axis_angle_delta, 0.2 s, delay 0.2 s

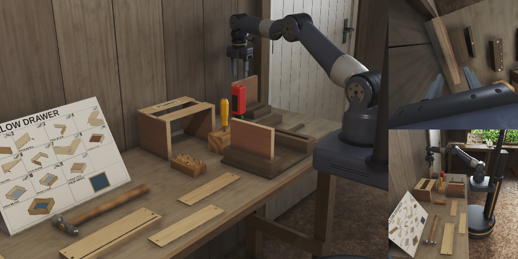R 703 -172 188, 0 0 -100, -100 3 0, 51. Base. Camera -505 1462 714, 63 -69 -36, -75 -66 -3

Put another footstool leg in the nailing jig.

position: -0.1 -0.5 -4.4; rotation: 0.02 1.00 0.00 0.1; gripper: 3.4
base: 0.0 0.0 0.0
